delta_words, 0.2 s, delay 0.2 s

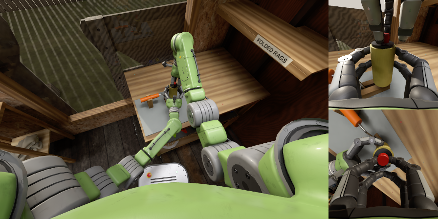R 76 567 499, 0 100 0, 31 0 95, 18, tips 19 -17 146, 18 17 146, -18 5 142, -18 -5 142. L 60 621 504, 2 0 100, 100 0 -2, 47, tips 19 30 146, 18 -33 147, -18 -33 146, -18 31 146. Base. Camera 1514, 0 87 49, 100 0 0

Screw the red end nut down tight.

R left 1 up 1 near 2 cw 6 open 4t500498500i500502500m500501500r500498500 L right 0 tipaway 0 close 15t500483495i500525493m500523494r500479494
